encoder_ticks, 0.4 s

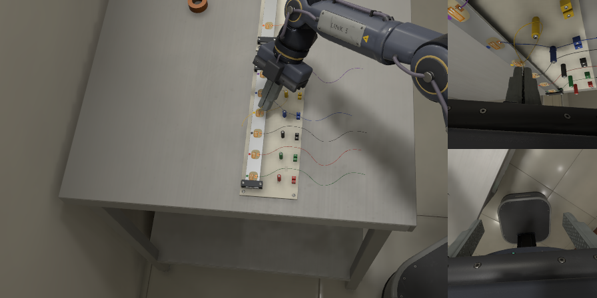R joints -41 32 -9 80 -12 80 36, 445 -12 1065, 0 0 -100, 0 -100 0, 110. L joints -16 66 -45 53 -15 75 107, 604 360 894, -17 56 -81, -95 -30 -1, 1. Torso joints 483. Camera 98 609 1898, 41 -11 -90, -48 -87 -12
1583,2407,1942,2960,1909,2956,2456,110,1866,2803,1534,2648,1875,2898,3262,1,483

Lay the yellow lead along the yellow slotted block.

1583,2406,1942,2961,1909,2956,2456,110,1962,2870,1529,2433,2033,3217,3582,5,483
